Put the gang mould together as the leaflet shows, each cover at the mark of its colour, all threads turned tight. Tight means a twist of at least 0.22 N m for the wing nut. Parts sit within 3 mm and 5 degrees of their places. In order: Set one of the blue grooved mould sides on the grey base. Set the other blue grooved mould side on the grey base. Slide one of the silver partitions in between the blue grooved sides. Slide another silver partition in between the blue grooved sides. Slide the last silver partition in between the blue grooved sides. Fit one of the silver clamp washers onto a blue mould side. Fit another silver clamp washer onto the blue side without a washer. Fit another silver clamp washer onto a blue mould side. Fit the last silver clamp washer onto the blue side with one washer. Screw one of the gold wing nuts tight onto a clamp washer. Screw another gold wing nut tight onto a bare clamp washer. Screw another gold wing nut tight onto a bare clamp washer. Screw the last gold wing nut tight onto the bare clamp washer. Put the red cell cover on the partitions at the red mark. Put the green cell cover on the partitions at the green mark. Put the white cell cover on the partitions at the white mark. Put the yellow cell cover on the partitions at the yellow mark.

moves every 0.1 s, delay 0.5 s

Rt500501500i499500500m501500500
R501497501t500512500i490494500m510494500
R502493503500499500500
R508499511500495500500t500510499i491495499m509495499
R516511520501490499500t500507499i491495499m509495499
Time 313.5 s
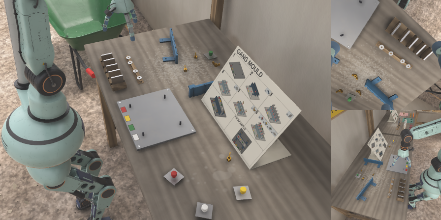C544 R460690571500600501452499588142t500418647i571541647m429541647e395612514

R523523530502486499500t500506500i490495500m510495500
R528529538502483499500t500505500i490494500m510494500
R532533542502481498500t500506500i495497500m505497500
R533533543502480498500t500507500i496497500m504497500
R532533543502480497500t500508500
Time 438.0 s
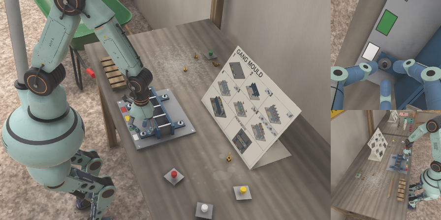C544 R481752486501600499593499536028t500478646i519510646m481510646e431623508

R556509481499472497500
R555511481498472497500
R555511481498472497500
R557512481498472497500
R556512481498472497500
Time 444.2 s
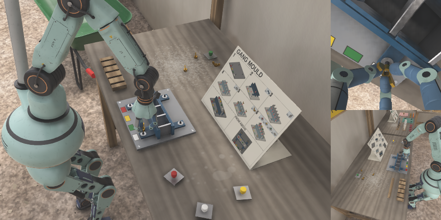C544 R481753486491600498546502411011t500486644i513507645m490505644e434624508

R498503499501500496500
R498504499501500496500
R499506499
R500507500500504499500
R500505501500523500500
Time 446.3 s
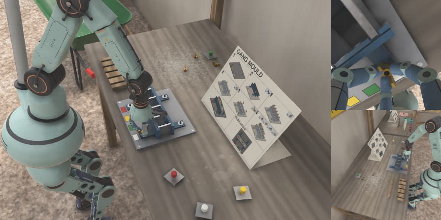C544 R480757487500600500429500429011t500487644i514508645m490506644e433624507

R499498498t500484501i508505501
R499499498t500495501m495502501
R498500498t500501501m500500501
R498501498
R501500494
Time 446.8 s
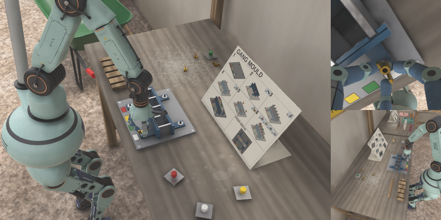C544 R480755486500600500430500429032t500475645i521512646m480512645e432623507

R503500490500499500500t500501500
R500500483500497500500
R495500478500497500500
R487500481500497500500t500503500
R480500489500497500500
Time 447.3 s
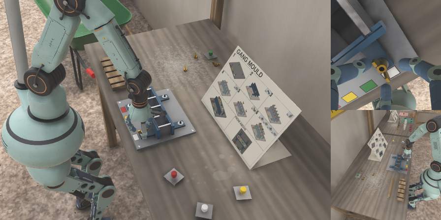C544 R479755484500600500430500429047t500468646i526515646m473516647e431623507

R479500501500497500500t500505499
R483501512500496500500t500505499
R493501520500496501500t500504499
R505500523500496501500
R516500518500496500500t500498500
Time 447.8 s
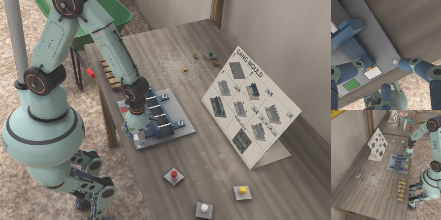C544 R476755476500600500433500425048t500466647i526515646m473516647e431623504

R522501510500497500500t500496501
R522501498500497500500t500494501
R518500487500497500500t500493502
R508500479500497500500t500495501
R497500476500497499500
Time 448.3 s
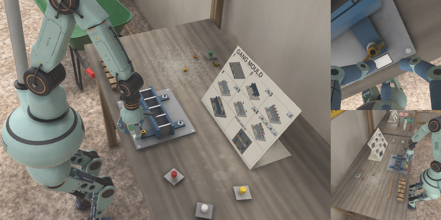C544 R473755483500600500439500421042t500475645i526515646m473516647e428621507

R486501480500497499500
R480501489500496500500
R480500501500496500500t500505499
R484500512500497500500t500506499
R493500521499497501500t500505499
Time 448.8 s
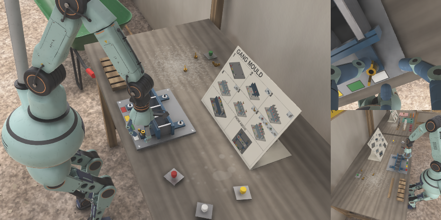C544 R481755479500600500444500417048t500466647i526515646m473516647e433624505

R504501524499496501500
R515501520500496500500
R522501511501496500500t500496502
R522500498501496500500t500494502
R517500486500497500500t500495502
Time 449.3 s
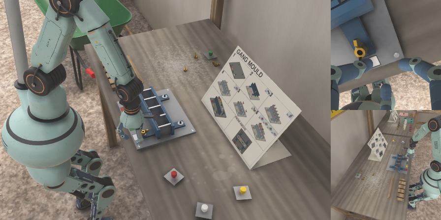C544 R472755478501600500449500414045t500471646i526515646m473516647e429622504

R507500478500497500500t500496501
R497501476500497500500
R487501481500497500500t500501499
R480500489500497500500t500504499
R480500502499497500500t500506499
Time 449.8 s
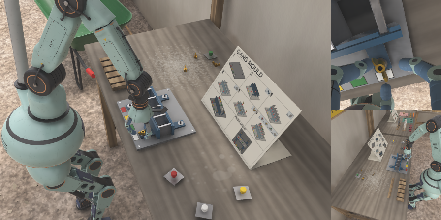C544 R481755483500600500455500410046t500469647i526515646m473516647e432623506

R484500513499496500500t500506499
R493501522500496500500t500503499
R504501524500496500500
R515501519500496501500
R521500510500497501500t500495501
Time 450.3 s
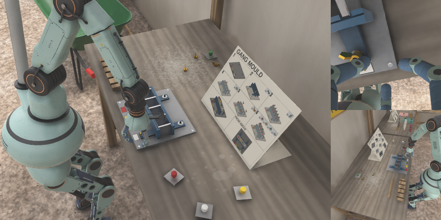C544 R476756474500600500460500408048t500466647i526515646m473516647e432624502

R522500497500497500500
R517500485500496499500t500495501
R508501478501497499500t500497501
R497501476501497500500
R487500481500497500500t500502500
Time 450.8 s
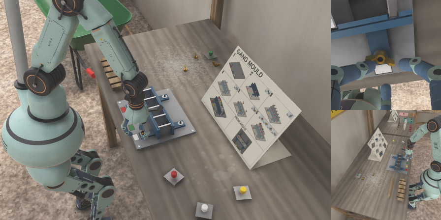C544 R477756484500600500467499406043t500473645i526515646m473516647e431623507

R481500490499497500500t500505499
R480500503499496500500t500506499
R484500514500496500500t500505499
R494501521500496501500t500502500
R504501523500497501500
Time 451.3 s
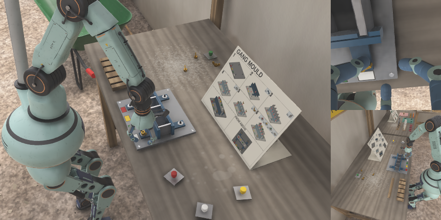C544 R481756475500600501473501404049t500464648i526515646m473516647e435625503

R508501516500499500500t500497501
R507501508500505500500t500495501
R503501505500523500500t500494501
R500501505500541500500t500494501
R501500504500547499500t500493502
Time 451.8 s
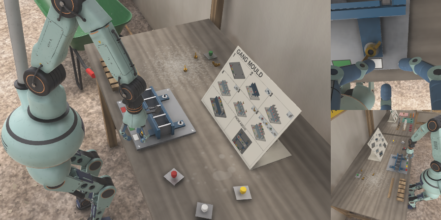C544 R475756480500600500480500402043t500474646i526515646m473516647e431623504

R503500502499547499500t500493502
R503500499499547500500t500494501
R503500497500542500500t500495501
R504500496500527499500
hold
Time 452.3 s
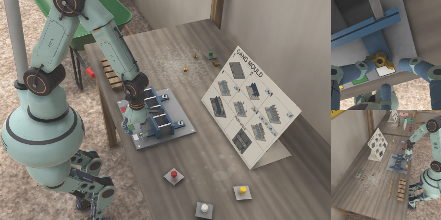C544 R476756484500600500443500418044t500472646i526515646m473516647e431623507

hold
hold
R503500500499504499500t500497501
R501498507499505499500
R500488506
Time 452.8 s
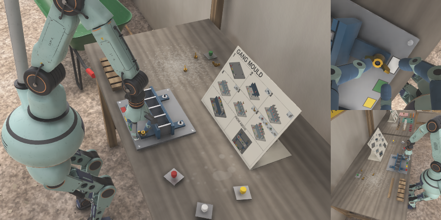C544 R476756486499600501405500470046t500468646i526515646m473516647e431623507

R500475503t500499500
R502462505500499500500t500502499
R505456511500495500500t500507499i497498500m503498500
R513465528500486501500
R521479545500477501500t500501500i499499500m501499500
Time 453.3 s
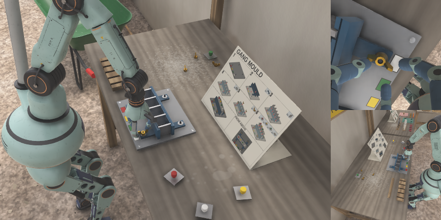C544 R476755488500600500404500472048t500466647i526515646m473516647e430622508

R526495553500473500500t500504499i494497498m506496498
R527504556501472500500t500501500i499500500m501500500
R527509555501472500500t500505499i495497499m505497499
R527511556501471500500t500500501i502501501m499501501
R526511556501471500500
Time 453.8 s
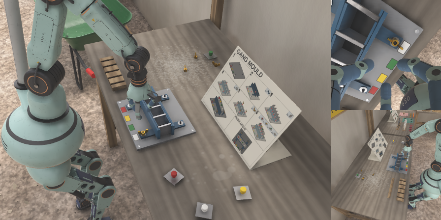C544 R480736497500600500409500459040t500472646i524514646m475514647e417617514

R526511556501471500500
R527511556501471500500
R527511556501472500500m499500500
R526512557501471500500
R526512557501471500500
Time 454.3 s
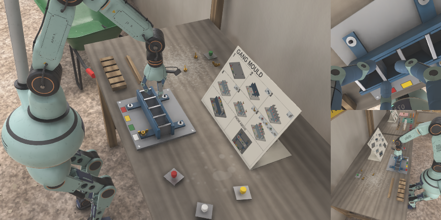C544 R495739527500600499443499418034t500474646i521512646m479513646e426621520

R527512556501471500500
R527512556501471500500
R527511556502472499500
R526511555502472499500
R524511550501474500500
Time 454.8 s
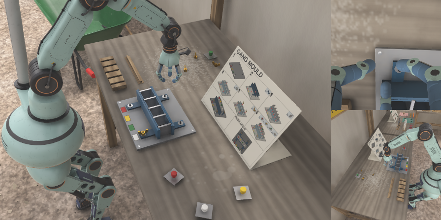C544 R509744558500600499494499400038t500473647i523514647m477513647e440631532

R520510542500479500500
R513512526501487499500
R506513511501494499500
R502508504
R500503501
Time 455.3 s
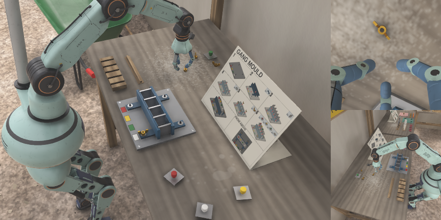C544 R524749588500600500546500411038t500473647i523514647m477513647e453650547

hold
hold
R501511499
R502521499t500507500i495497500m505497500
R502523499t500503499i498499499m502499499
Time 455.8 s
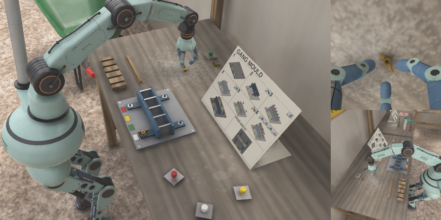C544 R528754598500600500560500420038t500473647i523514647m477513647e459663555

R501520500t500507497i493496497m508496497
R500512500t500506500i496498500m504498500
Rt500503501i498499501
Rt500502501i499499501m501499501
Rt500504500i497498500m503498500
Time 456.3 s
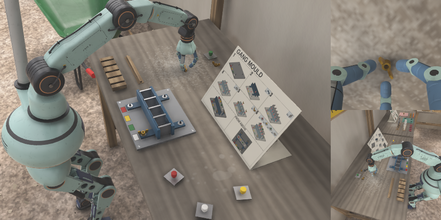C544 R529760598500600500560500420032t500477647i521512647m479512647e460665555

Rt500505500m504498500
Ri497498500m504498500
Rt500505500i497498500m504498500
Rt500505500i499499500m504498500
Rt500499500i501500500m504497500
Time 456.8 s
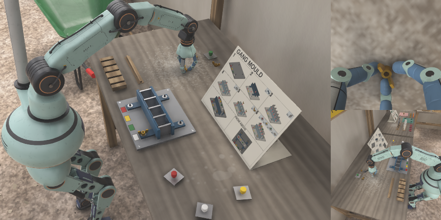C544 R529764598500600500560500420022t500482646i517510646m483510646e461668556

Rt500502499i497498499m503498499
Rt500507496i490494495m508495495
Rt500513494i484491492m514493492
Rt500514493i483491490m516492490
hold
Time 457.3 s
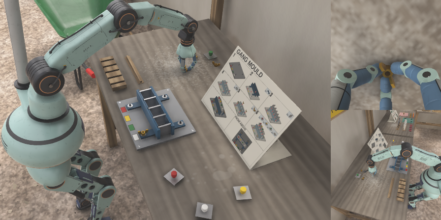C544 R529764598500600500560500420014t500487647i515509647m487507647e461667556

Rt500512494
R500502500
R500503500
hold
hold
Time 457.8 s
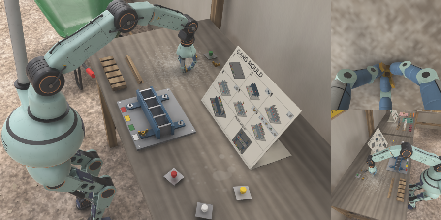C544 R529764598500600500560500420010t500489646i514508646m489506646e461668556

R500495499
R499488497
R493486489500501500500
R485489479
R480491471
R480493468500501501500
R484495475
R489497484
R494499492
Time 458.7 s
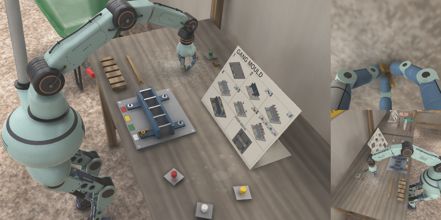C544 R528760596500600500560500420010t500489646i513508646m489506646e459663554

hold
hold
hold
B497502497
B488509490
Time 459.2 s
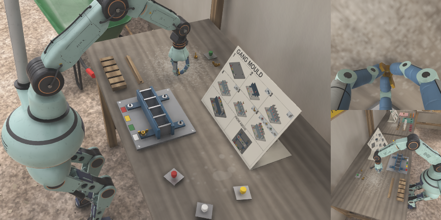C544 R519757582500600500559500419010t500489646i513508646m489506646e453649547

B477518481
Ri485490491m516493491 B468524474
R497498501500500499500 B465526472
B468524475
B478517482
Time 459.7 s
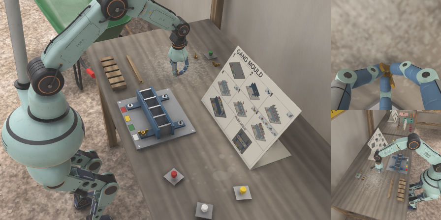C544 R518757581500600500559500419010t500489646i513508646m489506646e453649546

B490507491
hold
hold
hold
hold
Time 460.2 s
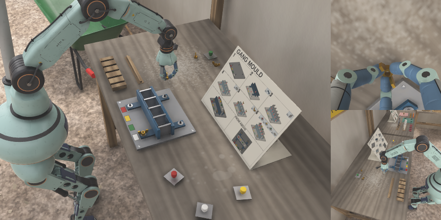C544 R503757574500600500551500414010t500489646i514507646m489506646e436649544

hold
hold
R500490500
R499478499i483491491
R492469491
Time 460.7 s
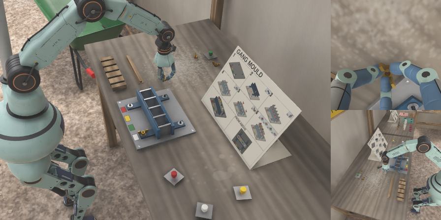C544 R502757572500600500550500413010t500489646i514507646m489506646e433649544

R484467481
R475475469500501500500
R467486461500502500500
R464493458500502501500
R464496457
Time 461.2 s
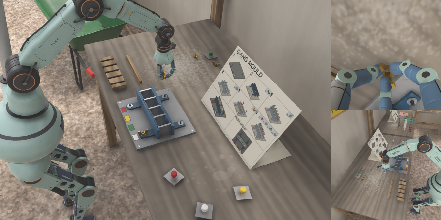C544 R502752572500600500550500413010t500489646i514507646m489506646e431646543

R463498456499501501500
R463498457
R464500458500502501500
R467505461
R478518473
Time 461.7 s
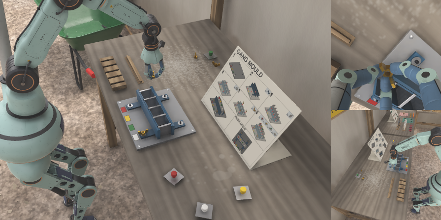C544 R487741555501600501548500412010t500489646i514508646m489507646e417630534

R489529487
R496529495
R499521499499500500500
R500511500
Rt501511495i482491490
